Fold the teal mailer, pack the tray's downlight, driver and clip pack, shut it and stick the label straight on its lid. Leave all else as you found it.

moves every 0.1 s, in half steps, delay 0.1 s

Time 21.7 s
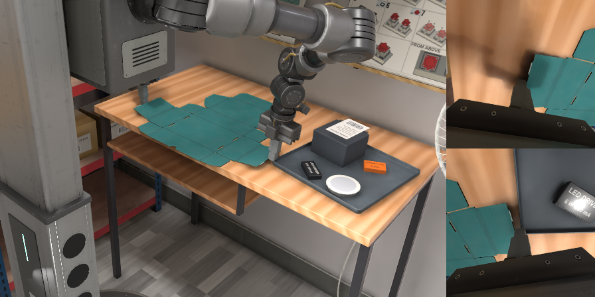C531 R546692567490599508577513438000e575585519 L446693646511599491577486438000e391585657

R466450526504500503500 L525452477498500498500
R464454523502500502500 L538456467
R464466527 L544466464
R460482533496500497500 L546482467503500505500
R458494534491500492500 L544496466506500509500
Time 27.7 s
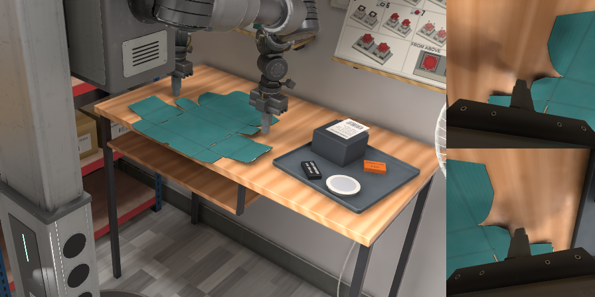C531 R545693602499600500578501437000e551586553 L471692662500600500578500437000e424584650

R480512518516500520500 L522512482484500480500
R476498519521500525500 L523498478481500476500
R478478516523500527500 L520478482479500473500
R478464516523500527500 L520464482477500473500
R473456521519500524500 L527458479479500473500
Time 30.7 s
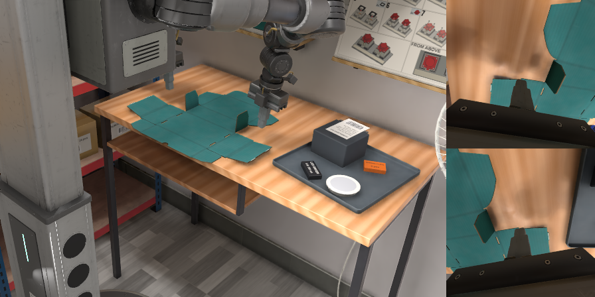C531 R541683594491599508577511438000e563581542 L463683656509599493578489438000e409579656

R508508404491500492500 L407508487507500508500
R504508413491500492500 L415508486507500508500
R505506429493500492500 L429506489506500509500
R503504447493500492500 L446504493505500507500
R503502468 L468502495503500505500e489492502
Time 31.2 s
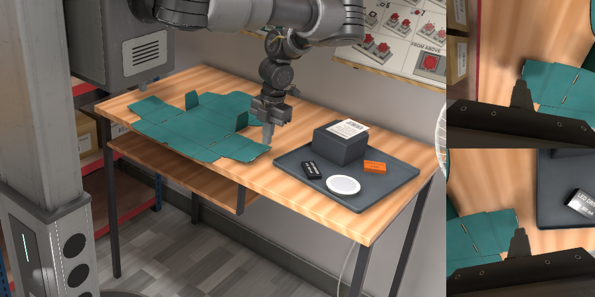C531 R543684573498600502578503437000e572580529 L442684653502600499578498438000e393578658

R502502482496500497500 L484502497
L494500499
L498500500500500502500
hold
L500500500
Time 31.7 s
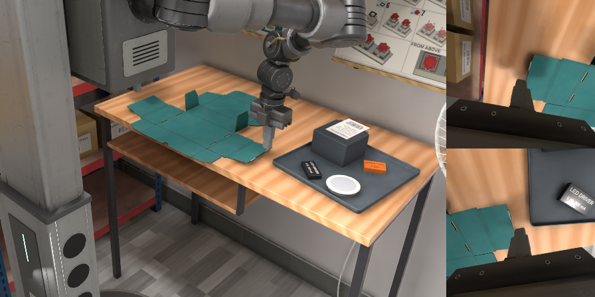C531 R543685569500600500578500437000e572580528 L439685653500600500578500438000e391577659

hold
R500508500 L498510502
R498524502 L493524503
R496540501 L493538503
R498546502 L496546501
R498542502502500502500 L500544500498500498500
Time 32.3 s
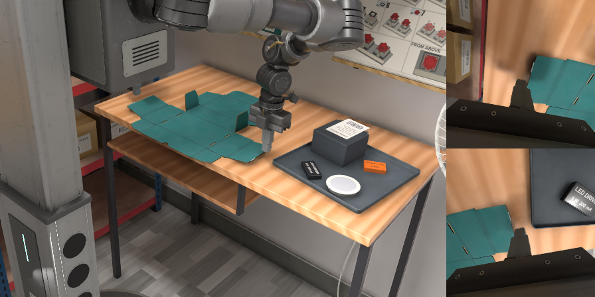C531 R543689570500600500578500437000e571583529 L438689653500600499578500438000e392579658

R495532503507500508500 L505532497495500493500
R491516506510500512500 L512514490492500488500
R483500511513500515500e514500474 L517498485487500483500
R478480516513500515500 L520480482487500483500
R478462518512500513500 L518462483491500486500
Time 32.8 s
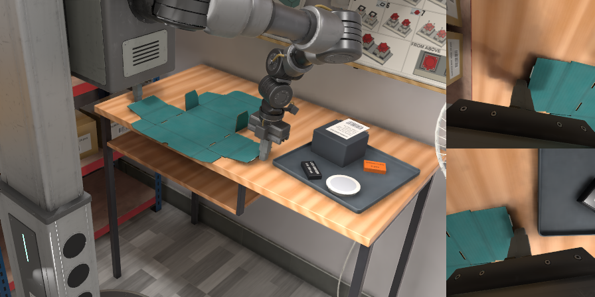C531 R541696571493600505578509438000e571588526 L440695652507600494578491438000e390584657

R473450521508500510500 L527450479494500491500
R466450528 L532452474
R460456533 L541458470
R455466538 L546466467
R453476539498500498500 L546476465500500502500
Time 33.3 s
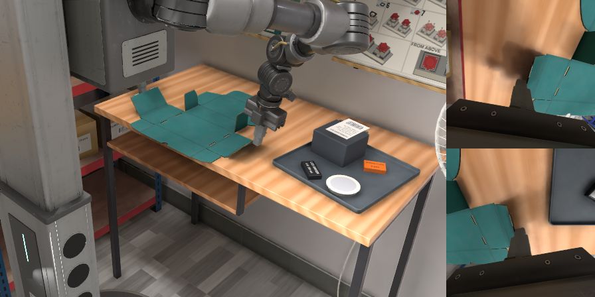C531 R535685575487599511577517438000e573583525 L446685647513599490577483439000e387579658

R453488537495500493500 L544486464505500505500
R456500534492500490500 L544498464508500510500e579500494
R459508530488500487500 L541508468512500513500e588502490
R464516527489500485500 L537518471511500515500
R468524524489500485500 L532526476511500515500
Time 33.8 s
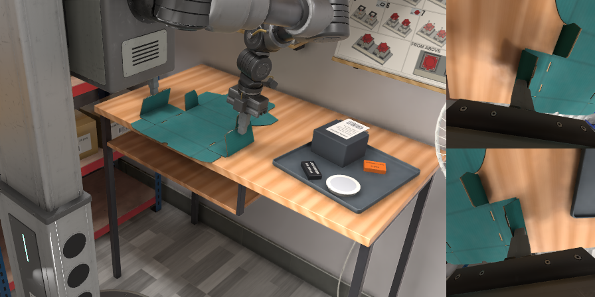C531 R525682584493600506578509438000e564582540 L456682639507600494578491438000e402579657

R476532519492500490500 L524530481508500510500
R485536513 L515534487
R492534507 L508534493
R495534503 L503534496
R500516500 L500514500
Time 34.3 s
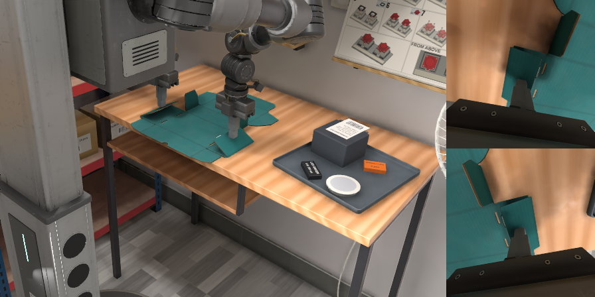C531 R519690589500600500578500437000e553587550 L462689635500600500578500438000e415584653

R508484493 L493486505
R519460486 L483460515
R530452476e535460481 L470452524
R539460461e543462468 L455460529
R544474448 L440474532
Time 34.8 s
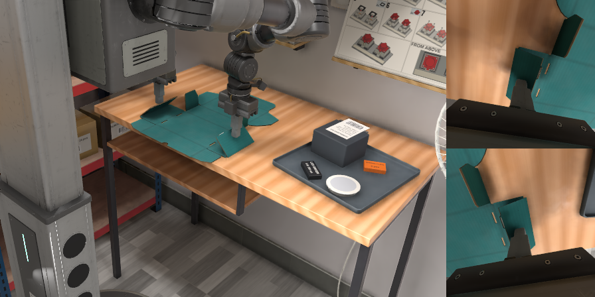C531 R522686586500600500578500437000e557584547 L458685637500600500578500438000e411581655

R530488433 L429488516
R505496417 L419496487
R473502413 L422502453e444502505
R445508421 L434508427e467512499
R433512449 L463512423
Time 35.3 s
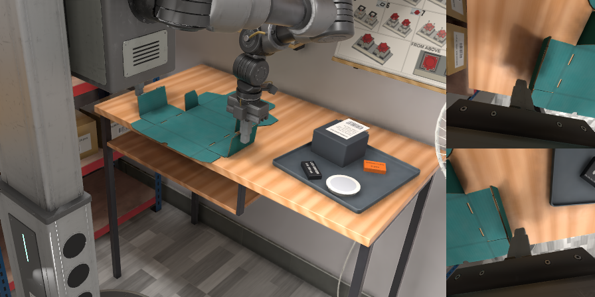C531 R526682569500600500578501437000e567581536 L441682637501600500578499438000e395578658

R440516485 L496516440500500502500
R456516505 L516516461
R475510511 L517510477
R487504505 L509504488
hold
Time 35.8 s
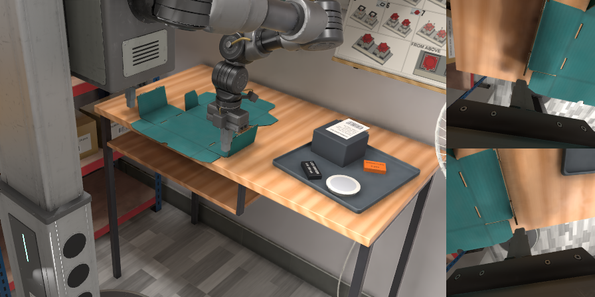C531 R514686563500600500578500437000e562587540 L438685624500600500578500438000e398583657

hold
R500500500 L500500500
hold
hold
hold
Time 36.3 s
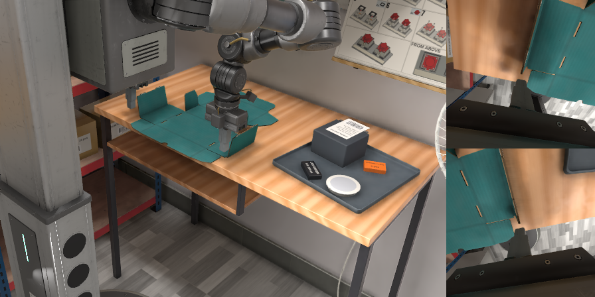C531 R513686564500600500578500437000e562587541 L439685623500600500578500438000e399583657

R494524501 L501524494
R489548504 L504548491
R489556504 L506556493
R493544505 L507544497
R491526506 L510526492
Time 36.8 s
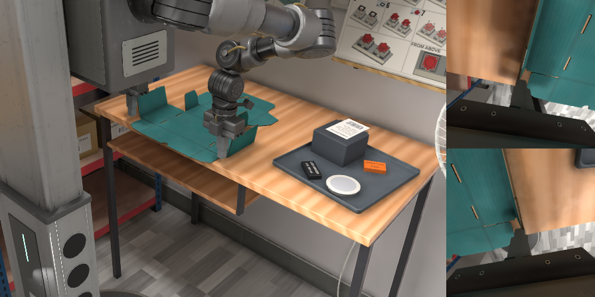C531 R511693564500600500578500437000e559593541 L439693622500600500578500438000e400589655

R486510509 L513510488
R488500508 L510500490
R495498505 L505496495
R495494505500500500500 L505494497
R495492505 L505490497
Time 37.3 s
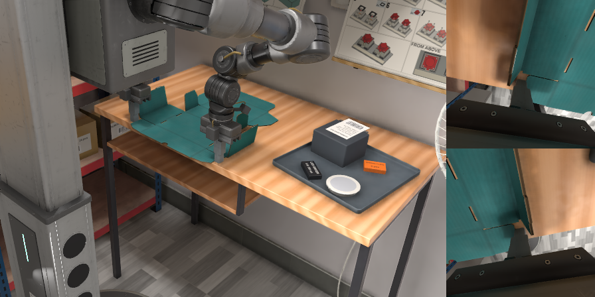C531 R510696565500600500578500437000e557595542 L441696621499600500578501438000e403592654

R493486505e500486508 L505486495
R493478505 L508480493
R490472508 L510474492
R488470510 L512468490e513476505
R485468513 L515468489
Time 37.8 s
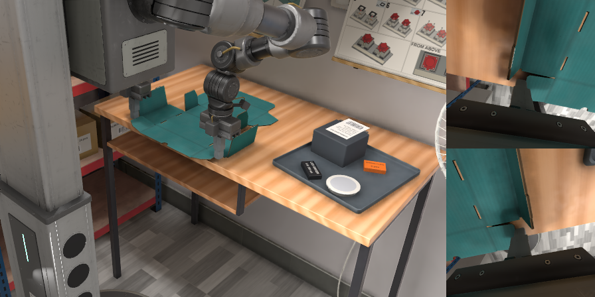C531 R509692566501600499578499437000e557592544 L442692620499600500578501438000e404589654

R483470513 L517472487
R483478513 L517478487
R488488508 L512488492
R506498493 L492498507
R525510479 L475508521
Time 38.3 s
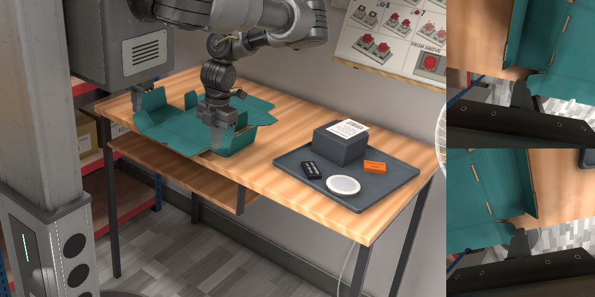C531 R507686568501600499578499437000e556588547 L444686618499600501578501438000e407585655

R534530472 L466528528
R530544476502500502500 L471546522498500498500
R510544492505500507500 L489544506495500493500
R490530508510500512500 L510530492490500488500
R477512520516500520500 L522512482484500480500
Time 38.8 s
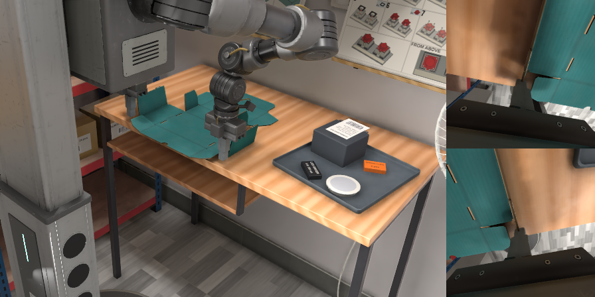C531 R513694563498600501578502437000e561593538 L438693623501600499578498438000e397589655

R476496519521500525500 L524496481481500476500
R478478516523500527500 L522478482479500471500
R479464514523500527500e539492439 L520464484479500471500
R474458519521500525500e530490453 L525458479479500473500
R468458524518500522500e519494467 L532458476482500478500
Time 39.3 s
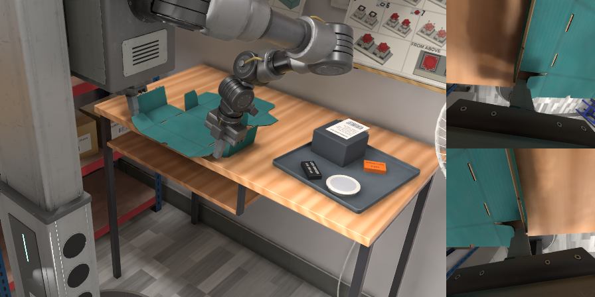C531 R508692567479596517575527440000e569595525 L443692619521596483575473440000e383590655

R463464531513500517500 L539464471487500485500
R460472533508500512500 L541472468492500490500e518496504
R459486532 L540488465495500495500e532504503
R463502529 L537502469
R466514528 L534514472
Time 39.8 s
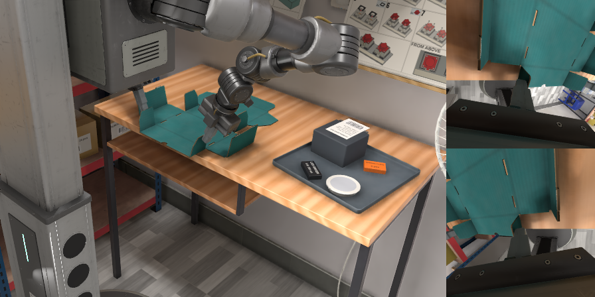C531 R499684574467591526571542443000e569595524 L452684612533591474571458443000e382589655

R466524526 L532522474
R470530524 L530530476
R473534523 L527536477
R470530524 L530530476
R466520526 L532520474
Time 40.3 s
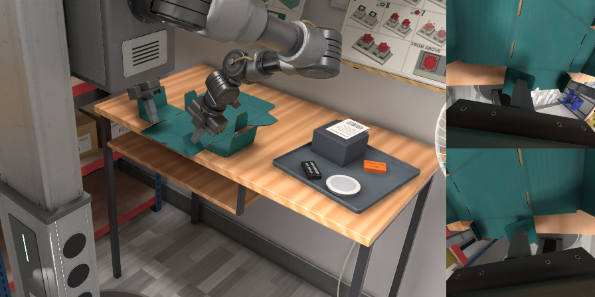C531 R491690581467591526571542443000e562601532 L460690605533591473571458443000e392595653

R476514517 L524514481
R492510507 L509510494
R515496489 L485496511
R532482476500500498500 L468482524502500500500
R541464468492500490500 L459464532508500510500e486454519
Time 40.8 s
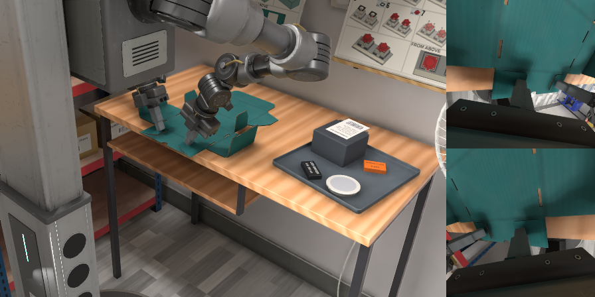C531 R487693584467591526571542443000e558604534 L464693602533591473571458443000e396599652

R540456465484500480500 L459454532516500520500
R542462466481500476500 L458462536519500524500
R544480464482500478500e497450536 L456480536517500524500
R534490472485500483500e497466526 L468492528513500517500
R522494484e495480515 L480496516508500510500
